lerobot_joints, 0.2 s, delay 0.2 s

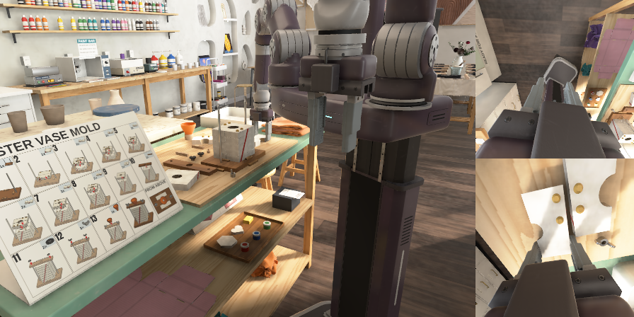R joints 110 48 36 77 0 19 -135, -79 -563 892, 0 1 -100, 42 -91 -1, 56. L joints 20 -3 30 112 0 42 0, 339 289 1156, -1 -1 -100, 35 -94 0, 42. Torso joints 849. Base. Camera 700 655 1307, -45 -83 -34, -88 48 -3
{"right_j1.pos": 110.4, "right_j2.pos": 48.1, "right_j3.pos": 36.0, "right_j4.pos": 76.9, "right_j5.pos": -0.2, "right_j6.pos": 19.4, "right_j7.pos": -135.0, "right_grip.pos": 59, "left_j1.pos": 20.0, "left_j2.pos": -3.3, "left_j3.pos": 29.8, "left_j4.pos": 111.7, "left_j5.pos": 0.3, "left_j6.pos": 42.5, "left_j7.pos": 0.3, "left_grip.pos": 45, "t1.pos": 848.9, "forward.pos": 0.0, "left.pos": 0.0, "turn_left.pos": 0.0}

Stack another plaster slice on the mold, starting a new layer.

{"right_j1.pos": 110.3, "right_j2.pos": 47.4, "right_j3.pos": 35.9, "right_j4.pos": 77.4, "right_j5.pos": -0.3, "right_j6.pos": 19.8, "right_j7.pos": -135.0, "right_grip.pos": 50, "left_j1.pos": 20.0, "left_j2.pos": -3.3, "left_j3.pos": 29.8, "left_j4.pos": 111.6, "left_j5.pos": 0.3, "left_j6.pos": 42.5, "left_j7.pos": 0.2, "left_grip.pos": 45, "t1.pos": 849.0, "forward.pos": 0.1, "left.pos": 0.0, "turn_left.pos": 0.0}
